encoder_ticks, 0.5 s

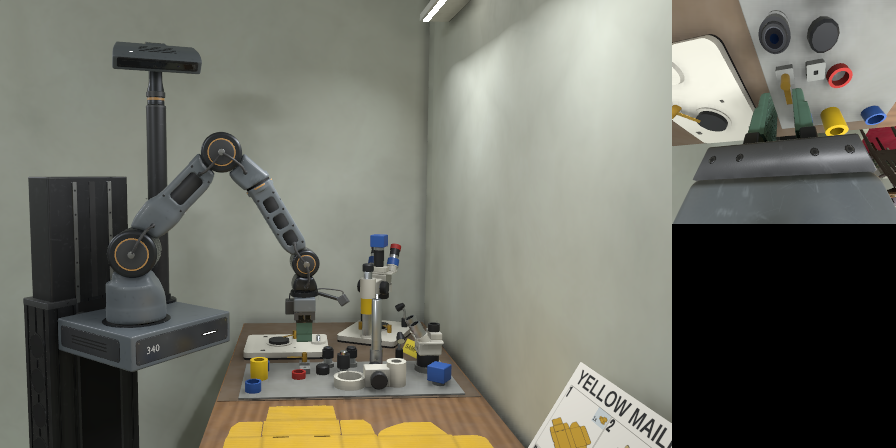R joints -45 34 115 0 31 6, 347 289 889, 0 0 -100, 63 -78 0, 22. Torso joints 546. Base. Camera 1277 -910 1306, -57 82 -9, 82 57 1
1534,2439,3358,2051,2397,2113,22,546,0,0,2048

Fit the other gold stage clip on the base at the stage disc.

1537,2456,3356,2044,2379,2122,22,546,0,0,2048
